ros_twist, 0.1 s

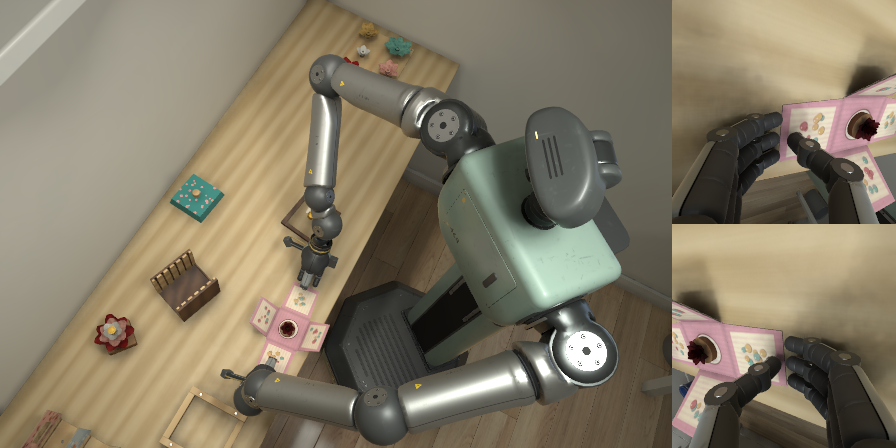R 359 -199 19, 26 27 -93, -64 -67 -38, 4, tips 0 -12 145, 23 10 146, 0 10 146, -23 10 146. L 544 -3 20, -26 -27 -93, -63 -68 37, 7, tips 0 13 145, 23 -11 146, 0 -12 146, -23 -10 147. Base. Camera 628 201 1494, -25 -33 -91, -92 38 12

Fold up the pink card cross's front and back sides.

right_twist: {linear: {x: 0.000, y: 0.007, z: -0.016}, angular: {x: 0.00, y: 0.00, z: 0.00}}
right_gripper: {position: 0.002}
right_thumb: {thumb_x: 0.000, thumb_y: 0.036, thumb_z: -0.012}
right_index: {index_x: 0.000, index_y: -0.019, index_z: -0.005}
right_middle: {middle_x: 0.000, middle_y: -0.017, middle_z: -0.005}
right_ring: {ring_x: 0.000, ring_y: -0.020, ring_z: -0.005}
left_twist: {linear: {x: 0.000, y: -0.001, z: -0.022}, angular: {x: 0.00, y: 0.00, z: 0.00}}
left_gripper: {position: 0.005}
left_thumb: {thumb_x: 0.000, thumb_y: -0.052, thumb_z: -0.020}
left_index: {index_x: 0.000, index_y: 0.020, index_z: -0.010}
left_middle: {middle_x: 0.000, middle_y: 0.037, middle_z: -0.003}
left_ring: {ring_x: 0.000, ring_y: 0.030, ring_z: -0.011}
cmd_vel: {linear: {x: 0.000, y: 0.000}, angular: {z: 0.00}}
